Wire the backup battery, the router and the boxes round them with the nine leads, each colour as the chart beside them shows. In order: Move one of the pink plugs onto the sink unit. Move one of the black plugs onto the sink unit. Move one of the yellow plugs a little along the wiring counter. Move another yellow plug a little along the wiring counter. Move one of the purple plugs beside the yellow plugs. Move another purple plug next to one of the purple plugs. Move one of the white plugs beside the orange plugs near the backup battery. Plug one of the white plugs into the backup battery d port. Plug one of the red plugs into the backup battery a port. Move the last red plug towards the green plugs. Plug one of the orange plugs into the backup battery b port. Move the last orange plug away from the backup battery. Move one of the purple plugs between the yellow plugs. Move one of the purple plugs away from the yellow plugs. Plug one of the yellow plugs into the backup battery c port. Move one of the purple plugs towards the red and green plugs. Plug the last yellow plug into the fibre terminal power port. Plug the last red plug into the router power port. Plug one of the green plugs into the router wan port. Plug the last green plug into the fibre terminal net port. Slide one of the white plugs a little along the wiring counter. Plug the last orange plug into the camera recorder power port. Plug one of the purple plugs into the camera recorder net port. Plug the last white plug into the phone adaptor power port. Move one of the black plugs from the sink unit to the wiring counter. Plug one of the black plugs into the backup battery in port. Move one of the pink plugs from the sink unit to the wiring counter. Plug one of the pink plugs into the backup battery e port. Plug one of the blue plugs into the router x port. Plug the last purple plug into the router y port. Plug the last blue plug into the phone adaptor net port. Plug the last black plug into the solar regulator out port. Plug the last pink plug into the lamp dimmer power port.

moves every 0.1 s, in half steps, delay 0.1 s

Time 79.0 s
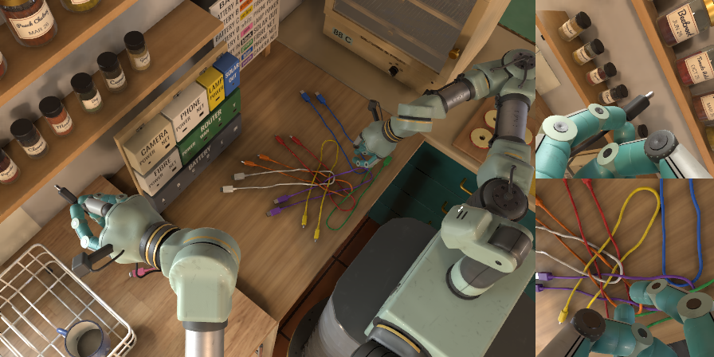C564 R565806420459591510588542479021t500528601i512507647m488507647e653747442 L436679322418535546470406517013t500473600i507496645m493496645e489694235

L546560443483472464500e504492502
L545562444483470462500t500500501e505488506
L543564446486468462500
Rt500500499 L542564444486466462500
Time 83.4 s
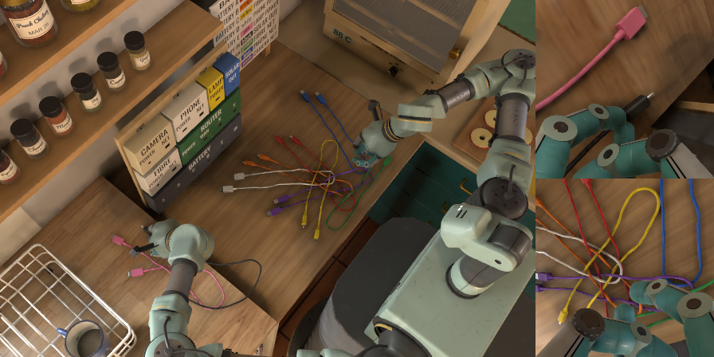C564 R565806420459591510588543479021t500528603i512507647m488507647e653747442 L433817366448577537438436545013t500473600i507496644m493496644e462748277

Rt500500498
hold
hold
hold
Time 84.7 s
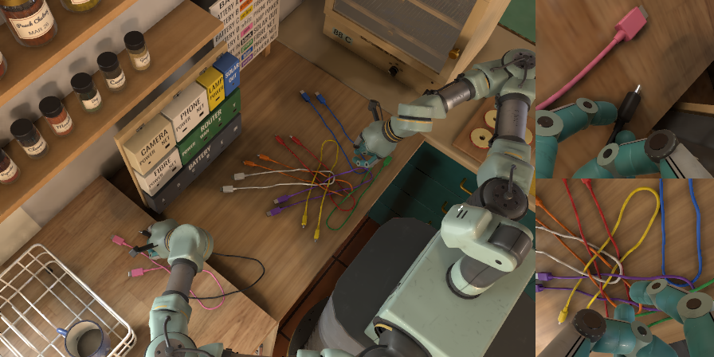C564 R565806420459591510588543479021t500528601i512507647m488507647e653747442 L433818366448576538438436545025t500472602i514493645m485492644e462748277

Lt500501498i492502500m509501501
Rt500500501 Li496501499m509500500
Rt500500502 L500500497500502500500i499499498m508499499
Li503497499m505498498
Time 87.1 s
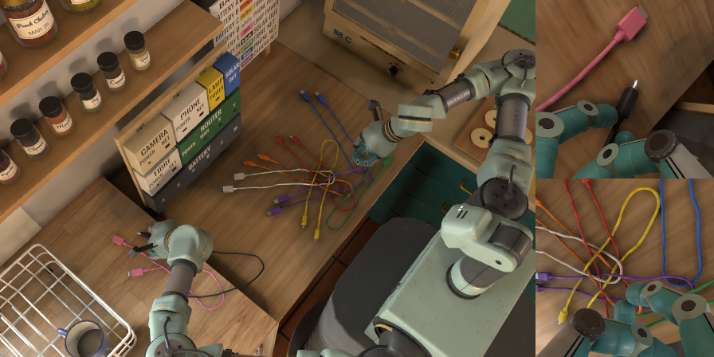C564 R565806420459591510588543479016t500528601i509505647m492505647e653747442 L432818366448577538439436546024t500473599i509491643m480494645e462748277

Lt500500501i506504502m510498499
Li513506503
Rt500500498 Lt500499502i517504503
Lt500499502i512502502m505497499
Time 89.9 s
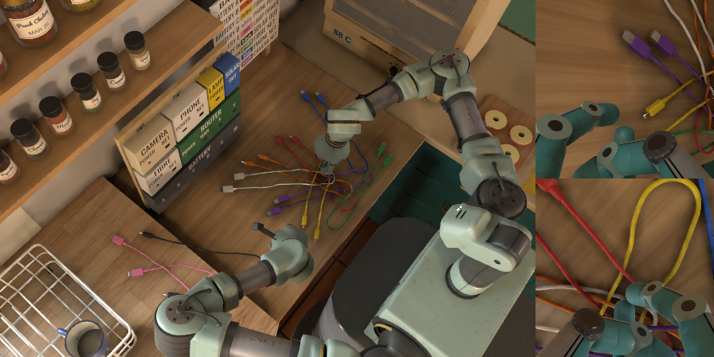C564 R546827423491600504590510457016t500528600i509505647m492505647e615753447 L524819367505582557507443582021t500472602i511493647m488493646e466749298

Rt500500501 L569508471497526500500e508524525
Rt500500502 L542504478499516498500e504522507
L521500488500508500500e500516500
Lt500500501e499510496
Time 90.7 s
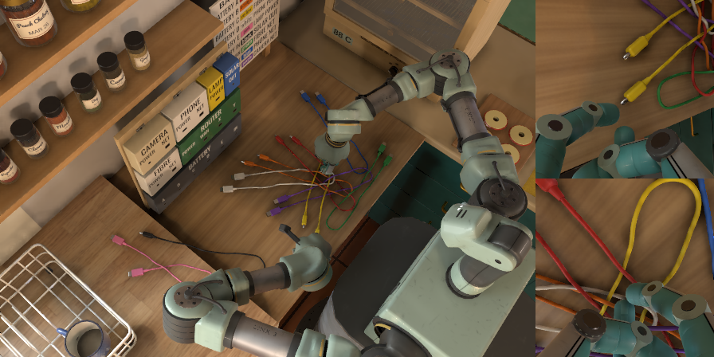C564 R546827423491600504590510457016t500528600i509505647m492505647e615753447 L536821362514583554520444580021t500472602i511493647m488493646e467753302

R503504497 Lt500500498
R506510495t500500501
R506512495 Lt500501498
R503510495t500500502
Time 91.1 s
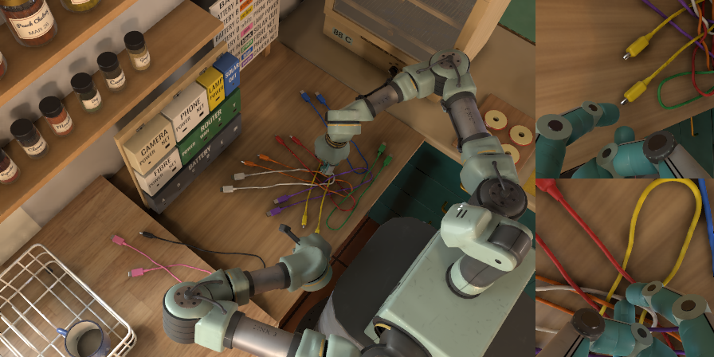C564 R546828423491600504590510457016t500528601i509505647m492505647e615754447 L536821362513583554520444581021t500472600i511493647m488493646e467753302

R502506496
R500504497 Lt500500501
R500504497t500500498
Lt500499502
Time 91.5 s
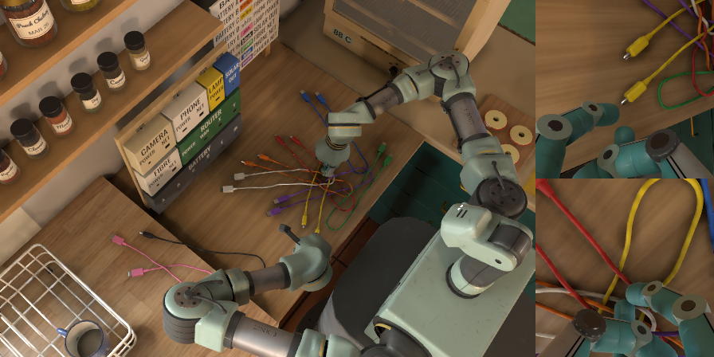C564 R546829423491600504590510457016t500528602i509505647m492505647e615755447 L536821362513583554520444581021t500472600i511493647m488493646e467753302

hold
hold
Lt500500498
Rt500500501 Lt500501498
hold
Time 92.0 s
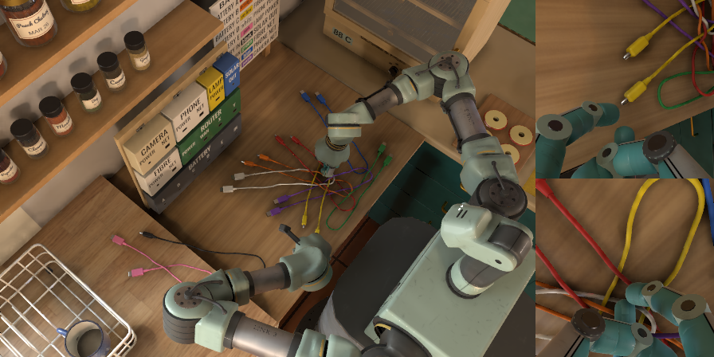C564 R546830423491600504590510457015t500528601i509505647m492505647e615755447 L536821362513583554520444581021t500472600i511493647m488493646e467753302

Rt500500502
hold
Lt500500501
Rt500500498
R502500499 Lt500499502
Li507497500m494497501
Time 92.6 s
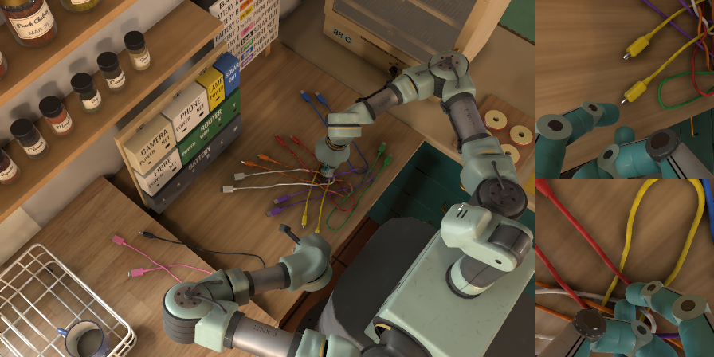C564 R546830423491600504590510457015t500528601i509505647m492505647e615755447 L536821362513583554520444581021t500472601i511493647m488493646e467753302

hold
R500500497 Lt500500498i506497500
R500502497t500500501
Lt500501498
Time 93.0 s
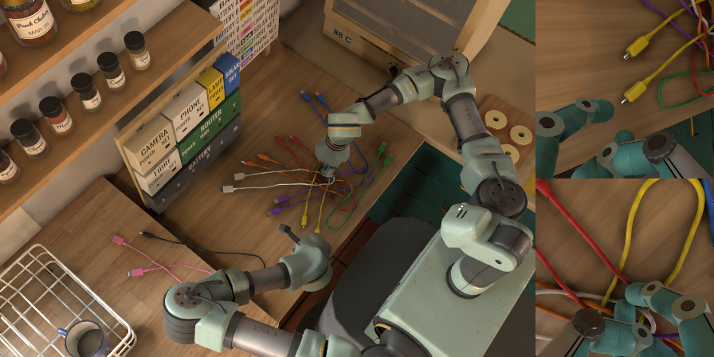C564 R546830423491600504590510457015t500528600i509504647m492505647e615755447 L536821362513583554520444581030t500472601i518490647m482490647e467753302

Rt500500502
hold
Lt500500501
Rt500500498
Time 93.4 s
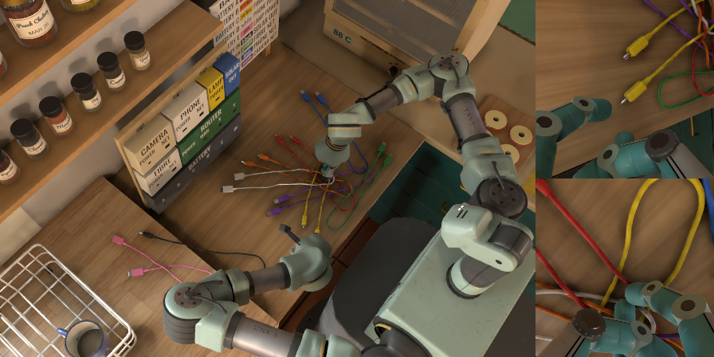C564 R546830423491600504590510457015t500528601i509504646m492504647e615755447 L536821362513583554520444581030t500472601i518490647m482490647e467753302

Lt500499502
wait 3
Rt500500501 L504502507493500501500
Rt500500502 L508506519483500504500
L515512537471500509500
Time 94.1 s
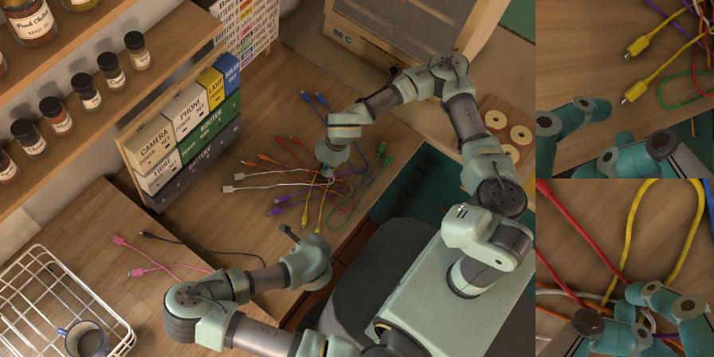C564 R546830423491600504590510457015t500528601i509504646m493504646e615755447 L536822363513585552520447582031t500471602i518490647m482490647e468751304

Rt500500502 L520518549462500511500
L524522556455500512500
Rt500500498 L524524556455500512500e568456612
L520524543462500508500
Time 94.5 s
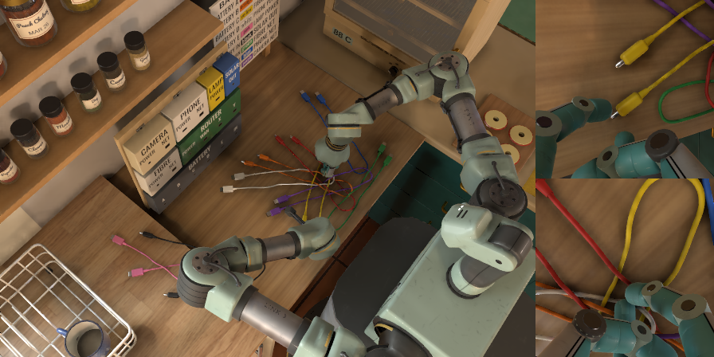C564 R546830423491600504590510457015t500528602i509504646m492504647e615755447 L539826371508595531522468592031t500471602i518490647m482490647e477745322

L514524530474500506500
L509524514
L504520505
Rt500500501 L502514499
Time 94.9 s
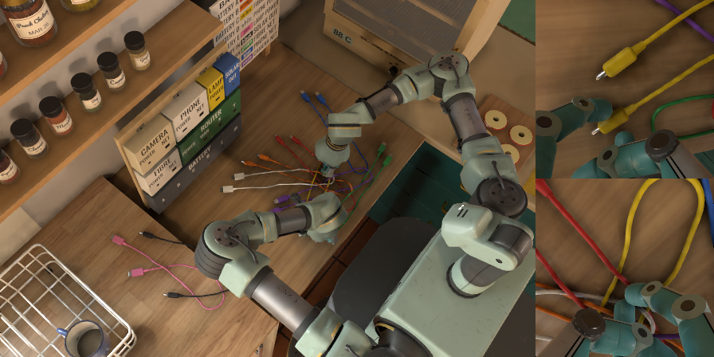C564 R547830423491600504590510457015t500528600i508504646m492504647e615755447 L541830375505598520523479595031t500471602i518490647m482490647e483744330

R500500497 L500506497
Rt500500502 Lm499499500
Lm498498500
R500502500 Li500498501m497497500
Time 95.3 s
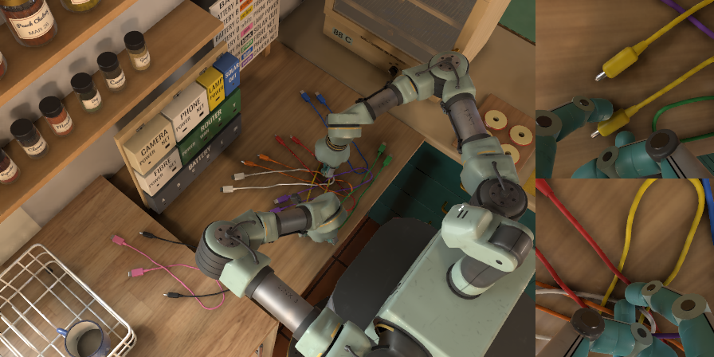C564 R547830423491600504590510457015t500528602i509504646m493504646e615755447 L541830375505598520523479595030t500471602i518490646m482490646e483744330

Rt500500498 Li501497501m497496501
Li489506497m511505497
Li488506496m513506496
R500500497 Li489506497m512506497
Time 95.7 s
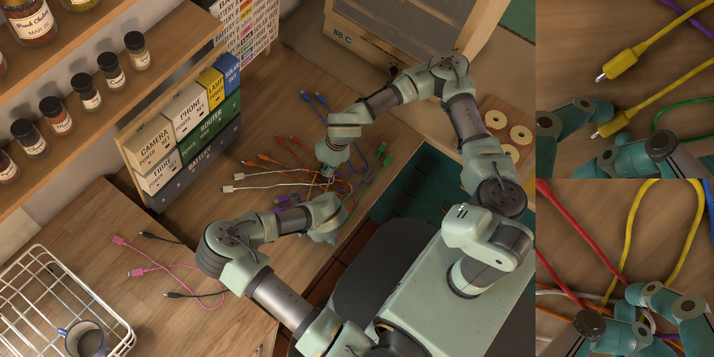C564 R547830423491600504590510457015t500528600i508504646m492504647e615755447 L541831375505598520523479595022t500471602i512493645m487493644e483744330

Li493503498
Rt500500501 Lm506501498
Li493501498
R500502497t500500502 Lt500501499m506500498
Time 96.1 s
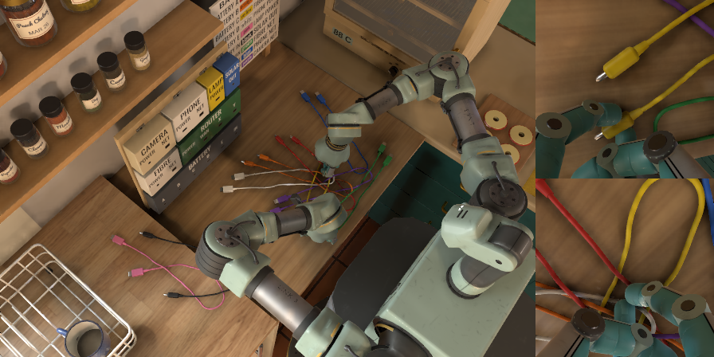C564 R546830423491600504590510457015t500528601i508504646m492504647e615755447 L541831375505598520523479595020t500471602i511495645m488494645e483744330

Rt500500502 Lt500501498
hold
R500500497t500500498
hold
hold
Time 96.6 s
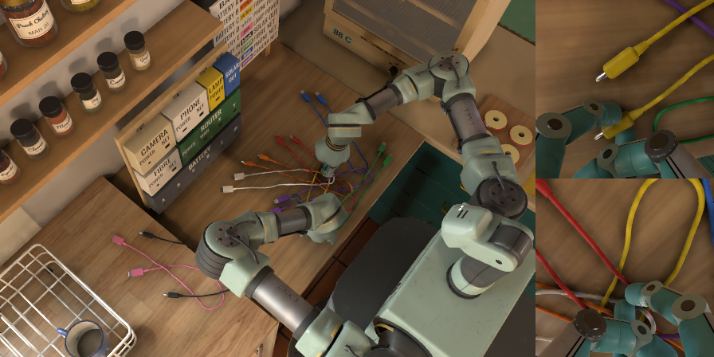C564 R547830423491600504590510457015t500528601i508504646m492504647e615755447 L541831375505598520523479595020t500472600i511495645m488494645e483744330

hold
hold
Rt500500501 L500494500
R499502498 L500486500
Rt500500502 L500470500
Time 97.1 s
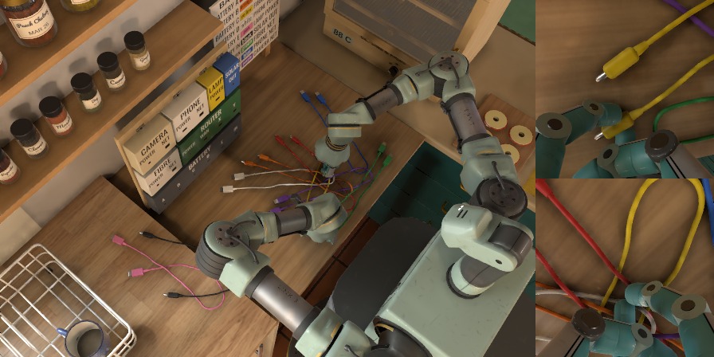C564 R547830423491600504590510457015t500528600i508504646m492504647e615755447 L541830375505598520523479595020t500472600i511495645m487494645e483744330

R500500497t500500502 L500458494500498500500t500500499
R500500497 L499456477500496500500i492503497
Rt500500498 L495464457500494500500i491503497
L493482438500492500500t500500501i490503497
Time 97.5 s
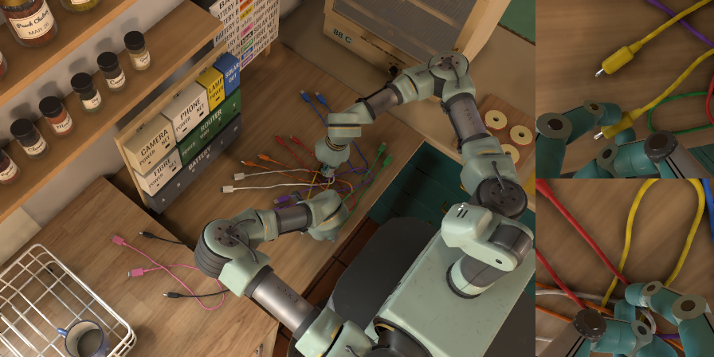C564 R546830423491600504590510457015t500528602i508504646m492504647e615755447 L541825374505598520522479595020t500472599i511496646m487494645e482740328

L489500428500492500500
L492516434500492500500t500500502i491502497
L494526450
Rt500500501 L497526474
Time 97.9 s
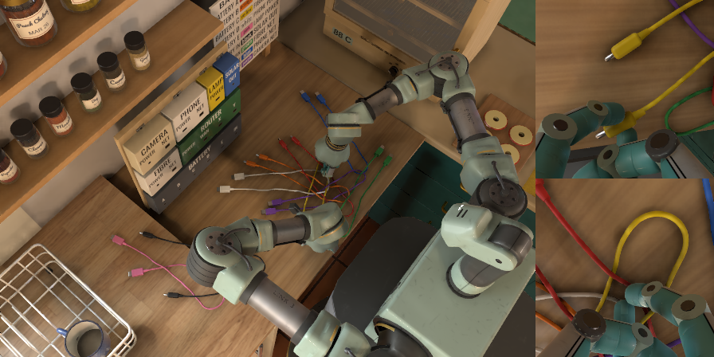C564 R546830423491600504590510457015t500528600i508504646m492505647e615755447 L539825364504598521518479596019t500472601i510497646m487495645e478741324

Rt500500502 L499524496
Rt500500502 L500518513
R502502499 L503516519
Rt500500501 L503512516
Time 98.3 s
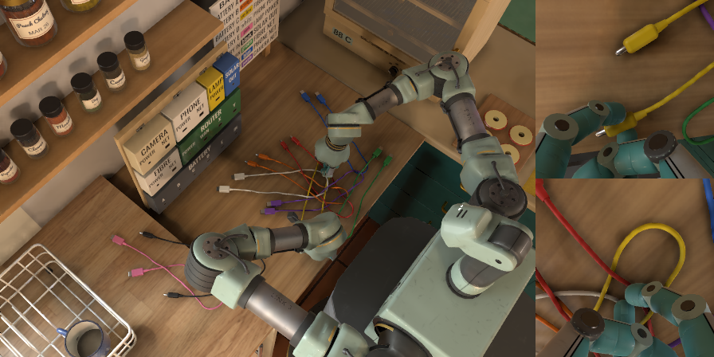C564 R546830423491600504590510457015t500528602i508504646m492504647e615755447 L539829363504598521517479596019t500472601i510498646m486494645e478745324

Rt500500499 L502508512
Rt500499498 L501504504
hold
Rt500500499
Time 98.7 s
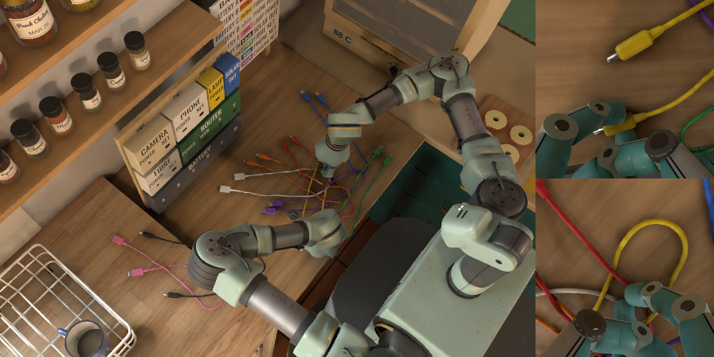C564 R547830423491599504590510457015t500528601i508504646m492504647e615755447 L539830365504598520517479596019t500472601i510498646m487493645e479745325

Lt500499501i491502496
Rt500500501
Rt500500501
Rt500500502m500501500 Lt500500499i507495500m492495500
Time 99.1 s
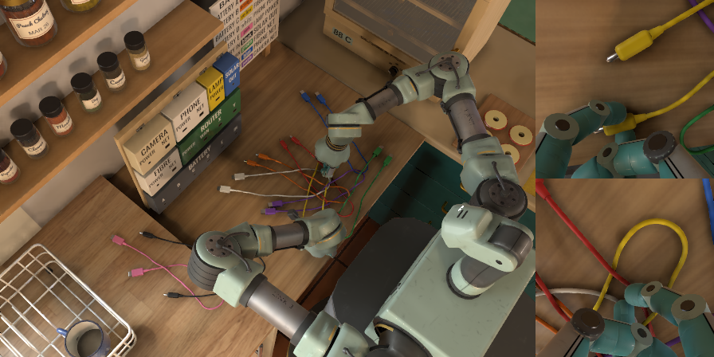C564 R547830423491599504590510457015t500528601i508504646m491504647e615755447 L539830365504598520517479596020t500471602i510499646m487493645e479745325

Lt500501498m493496499
Li507494499m493496498
Rt500500498 Li507495499m491495499
R500500497 Li507495499m494497501
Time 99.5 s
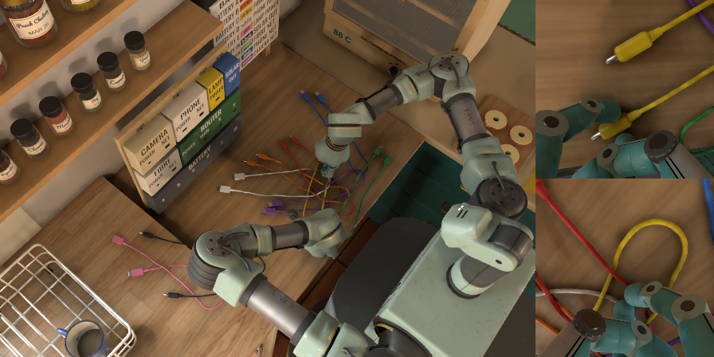C564 R547830423491600504590510457015t500528602i508504646m491504647e615755447 L539831366504598520517479596029t500472600i516494644m480489643e479746325

Lt500500501i510494500m500500502
Li508496502m506503502
Lt500499501i501500502m508504501
R499502498t500500501 Lt500499501i496503502m508504501
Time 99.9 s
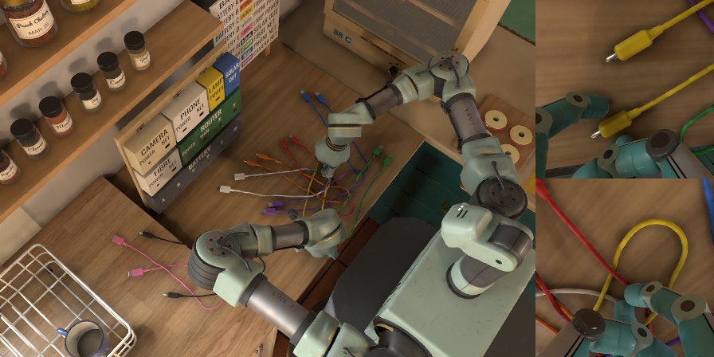C564 R547830423491599504590510457015t500528600i508504646m491504647e615755447 L539830365504598520517479596033t500472601i523490645m482490645e479745325

Li493506501m508504501
Rt500500502 Lt500500501i493506501m500500501
Li493506501m496498500
Li496503501m492496499
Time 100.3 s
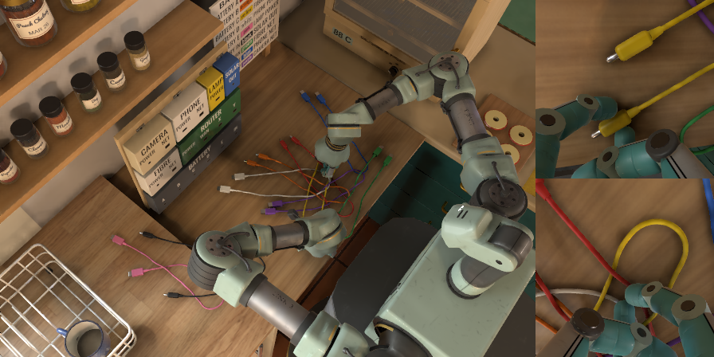C564 R546830423491600504590510457015t500528602i508505646m491505647e615755447 L539830365504598520517479596024t500471602i516496646m487493645e479745325

R500500497t500500498 Li500498501
Li506493501m492496498
Li505491499m497498500
Li505491499m500500501
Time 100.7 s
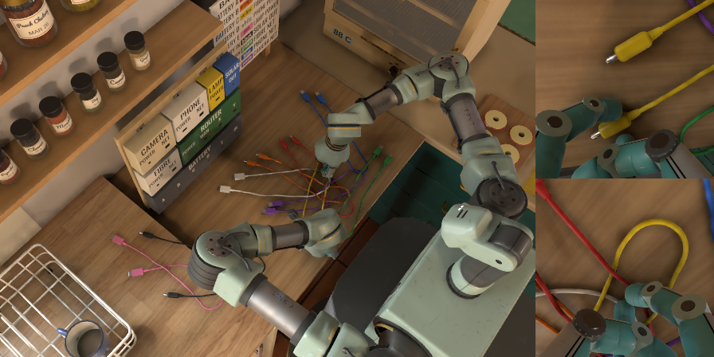C564 R546830423491600504590510457015t500528600i508505646m491505647e615755447 L539830366504598521517479596030t500472603i516495645m479489644e479745325

L500500497i505491499m503501502
Rt500500501 Li508492501m505503502
R500496497 L499494498i509496502m508503501
R500488497t500500502 L497488500i505503503m508503501
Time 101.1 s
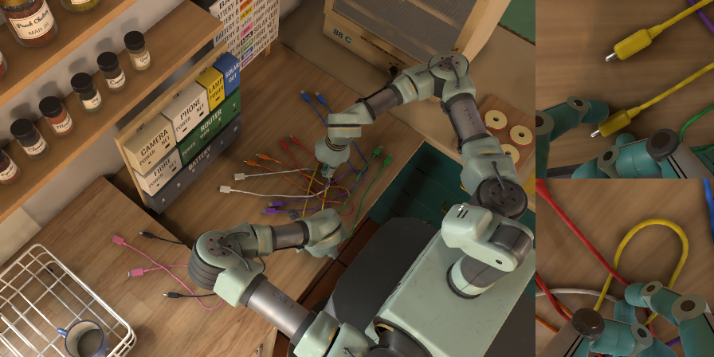C564 R546830423491599504590510457015t500528601i508504646m492505647e615755447 L539830365504598520517479596033t500472603i521486645m483491646e479745325

R498474491 L497472500503498500500i499511502
R497462481501498502500 L496454501506498500500i498514501m499500500e493464488
R495456460504494505500t500500498 L491442502514496498500i494506500m496498500e488458476
R493464454504492505500 L488448502514496498500i496497500m495497500e484468472
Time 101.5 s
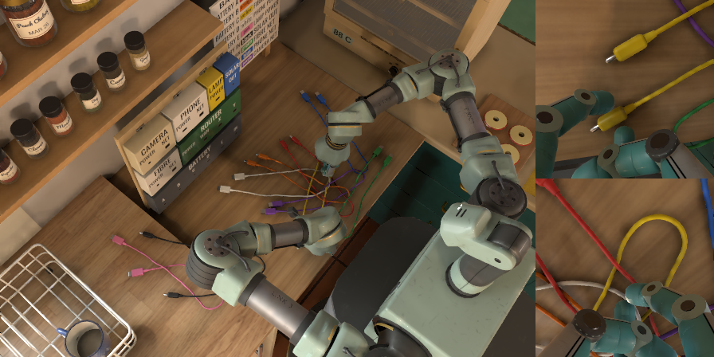C564 R546826421490599504590511458016t500528602i508505647m492505647e614753447 L538825366504597523516477596028t500472603i522498647m486492646e478741324

L492468499512496498500i497493500m496498501e485484476
Li498494500
R499496493
Rt500500501 L500498500m499499500
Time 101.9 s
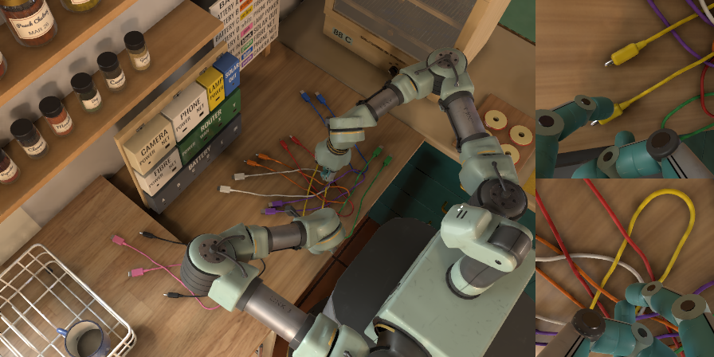C564 R545823417489599505591513461016t500528600i508505647m492505647e612752447 L537821366504596528515472595030t500472603i518491647m483490647e477739321

Rt500500502
hold
R497494484501498502500t500500502 L497496497503500500500
R492486460501494504500 L494492500507498499500
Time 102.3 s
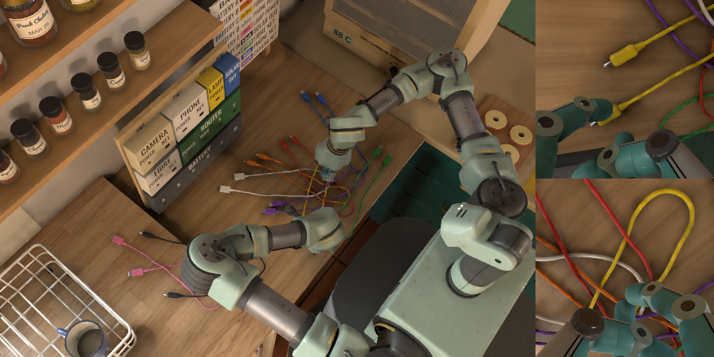C564 R545823416489599505591513461016t500528602i508505647m492505647e612752447 L537821367504596528515472595030t500472603i518490647m482489647e477739321

R487480435502490506500t500500498 L485486504516496497500
R486476418504488507500 L476482509526494497500
R487478425502490506500 L471484512533492496500
R493484448501494504500 L468494514536490496500
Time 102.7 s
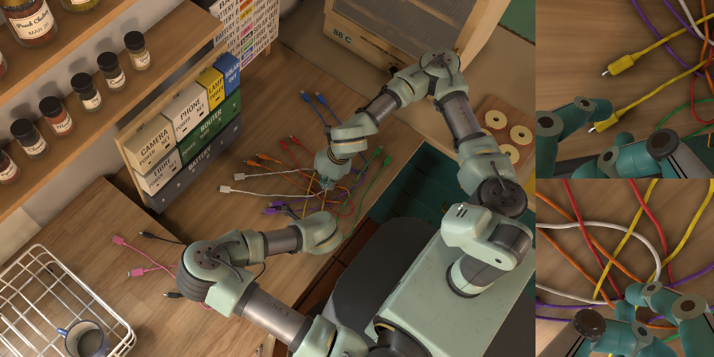C564 R543820406485599506593516466016t500528600i508505647m492505647e606751446 L534819369505592539511461591030t500472603i518490647m482489647e473740316

R497490474 L470506514536490496500
Rt500500501 L478514514529492497500
L486514509522494498500
Rt500500502
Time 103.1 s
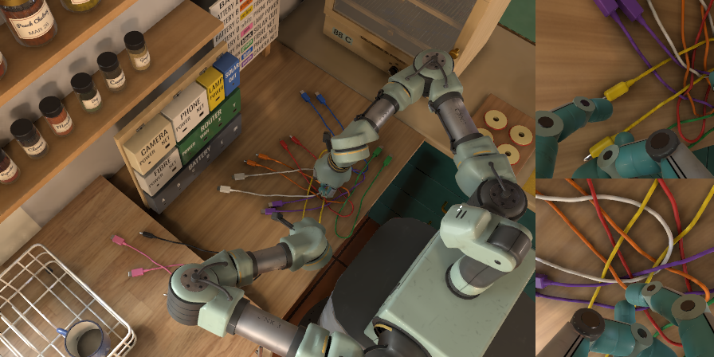C564 R543819403484598506593517467016t500528601i508505647m492505647e604751445 L530820372504584554506446584031t500472603i518490647m482489647e469749308

hold
hold
Rt500500498
hold
